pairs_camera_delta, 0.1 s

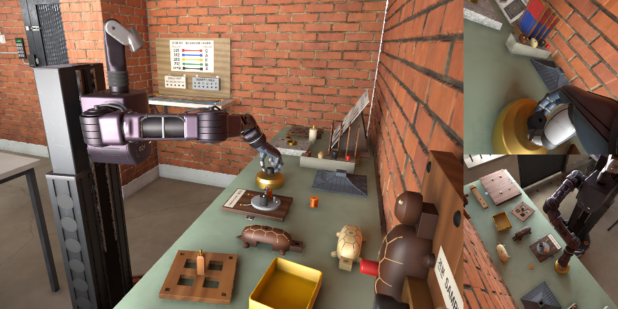R 143 56 1189, -1 94 33, 100 -2 9, 26, tips 13 20 104, 20 58 105, 6 59 105, -9 35 47, -18 35 43. Base. Camera 506, 1 -94 -33

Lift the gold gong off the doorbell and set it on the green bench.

position x=+0 y=+0 z=+0 grip=+3 thumb thumb_x=+0 thumb_y=-1 thumb_z=+0 index index_x=+0 index_y=+2 index_z=+0 middle middle_x=+0 middle_y=+2 middle_z=+0 ring ring_x=+0 ring_y=+0 ring_z=+0 little little_x=+0 little_y=+0 little_z=+0 | base forward=+0 left=+0 turn_left=+0.0
